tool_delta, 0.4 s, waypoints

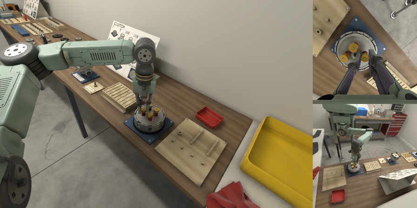R -18 444 475, 1 100 0, -100 1 -3, 20. Base. Camera 547, 5 66 75, 100 -8 0

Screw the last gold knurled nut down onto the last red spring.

R500500500499499540490 B500500500
